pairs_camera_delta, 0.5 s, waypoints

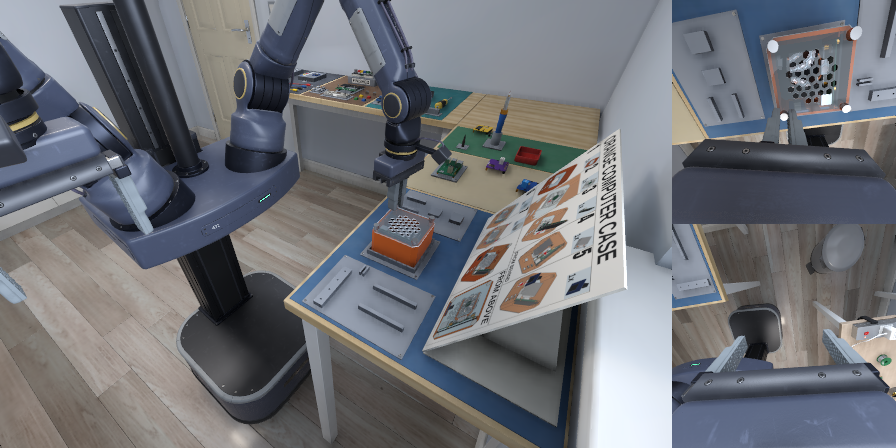R -261 28 317, 3 78 63, -62 51 -60, 110. L 135 -49 693, 4 78 63, -75 44 -50, 10. Base. Camera 484, -4 -78 -62

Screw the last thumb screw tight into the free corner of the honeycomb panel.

R: position x=+0 y=+0 z=+0 rotation rx=-0.1 ry=+0.0 rz=+0.0 | L: position x=+1 y=+0 z=+0 rotation rx=+2.5 ry=+53.7 rz=+43.2 grip=-10
